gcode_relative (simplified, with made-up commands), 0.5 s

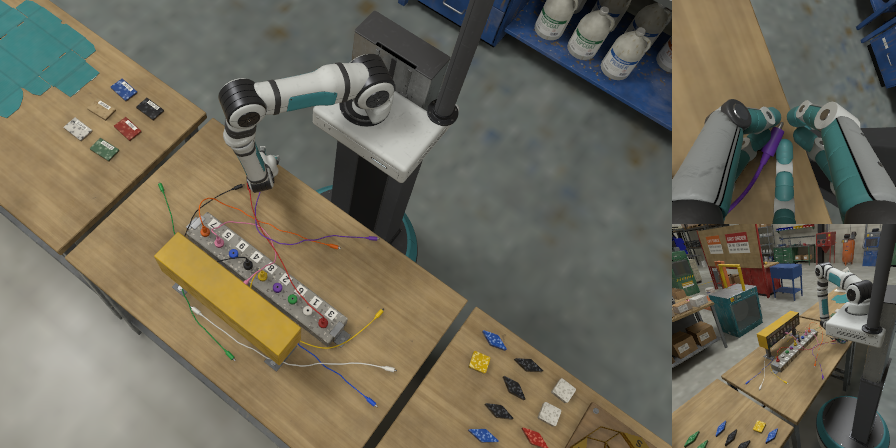R 205 -277 41, -54 -45 -72, -44 87 -21, 22, tips 0 -19 146, 18 -5 147, 10 14 147, -12 18 148, -20 -7 148. Base. Camera 1022 525 1965, -37 -22 -90, -61 79 6

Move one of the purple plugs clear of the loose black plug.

G91 G1 X-1.5 Y-1.8 Z-10.7 A0.2 B0.0 C-0.2 S33.0
M100 (thumb) 0.0 -6.9 -0.2
M100 (index) 6.3 -2.9 -0.3
M100 (middle) 4.4 6.2 -0.5
M100 (ring) -4.7 4.4 -1.8
M100 (little) -5.9 -0.5 -1.3
